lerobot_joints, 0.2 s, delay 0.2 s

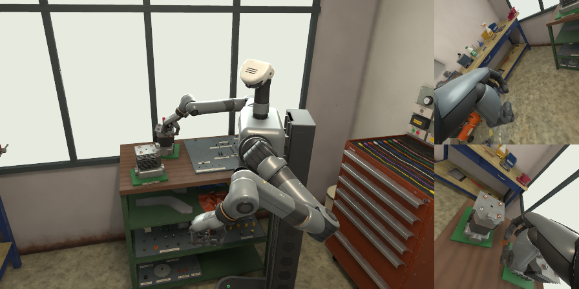R joints -15 82 12 125 64 -60 31, 504 -406 214, -1 -1 -100, 100 4 -1, 3, tips 17 31 108, 25 57 109, 6 44 65, -13 42 58. L joints -48 37 78 138 98 -92 -19, 220 510 284, 0 0 -100, -98 19 0, 10, tips 18 -28 107, 26 -65 109, 6 -44 75, -13 -40 67. Torso joints 726. Camera 156 1247 957, 5 -90 -43, -100 -6 2
{"right_j1.pos": -15.3, "right_j2.pos": 81.8, "right_j3.pos": 12.0, "right_j4.pos": 125.3, "right_j5.pos": 63.9, "right_j6.pos": -60.2, "right_j7.pos": 31.0, "right_grip.pos": 3, "right_thumb_x.pos": 17.2, "right_thumb_y.pos": 31.0, "right_thumb_z.pos": 108.0, "right_index_x.pos": 24.9, "right_index_y.pos": 57.5, "right_index_z.pos": 109.1, "right_middle_x.pos": 5.6, "right_middle_y.pos": 44.0, "right_middle_z.pos": 64.9, "right_ring_x.pos": -13.5, "right_ring_y.pos": 42.3, "right_ring_z.pos": 57.8, "left_j1.pos": -47.6, "left_j2.pos": 37.0, "left_j3.pos": 77.5, "left_j4.pos": 138.5, "left_j5.pos": 98.4, "left_j6.pos": -92.4, "left_j7.pos": -19.4, "left_grip.pos": 11, "left_thumb_x.pos": 17.6, "left_thumb_y.pos": -27.8, "left_thumb_z.pos": 107.4, "left_index_x.pos": 25.6, "left_index_y.pos": -65.0, "left_index_z.pos": 109.0, "left_middle_x.pos": 5.6, "left_middle_y.pos": -43.8, "left_middle_z.pos": 74.6, "left_ring_x.pos": -13.1, "left_ring_y.pos": -40.3, "left_ring_z.pos": 66.7, "t1.pos": 726.0}

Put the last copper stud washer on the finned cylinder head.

{"right_j1.pos": 17.8, "right_j2.pos": 78.6, "right_j3.pos": -18.0, "right_j4.pos": 120.6, "right_j5.pos": 61.9, "right_j6.pos": -62.8, "right_j7.pos": 32.5, "right_grip.pos": 0, "right_thumb_x.pos": 18.1, "right_thumb_y.pos": 35.4, "right_thumb_z.pos": 105.5, "right_index_x.pos": 25.0, "right_index_y.pos": 53.9, "right_index_z.pos": 107.2, "right_middle_x.pos": 5.6, "right_middle_y.pos": 44.0, "right_middle_z.pos": 64.8, "right_ring_x.pos": -13.4, "right_ring_y.pos": 42.3, "right_ring_z.pos": 57.8, "left_j1.pos": -47.6, "left_j2.pos": 37.0, "left_j3.pos": 77.3, "left_j4.pos": 138.5, "left_j5.pos": 98.3, "left_j6.pos": -92.3, "left_j7.pos": -19.5, "left_grip.pos": 11, "left_thumb_x.pos": 17.6, "left_thumb_y.pos": -27.6, "left_thumb_z.pos": 107.5, "left_index_x.pos": 25.4, "left_index_y.pos": -65.1, "left_index_z.pos": 108.7, "left_middle_x.pos": 5.6, "left_middle_y.pos": -43.9, "left_middle_z.pos": 74.2, "left_ring_x.pos": -13.1, "left_ring_y.pos": -40.2, "left_ring_z.pos": 66.8, "t1.pos": 727.2}
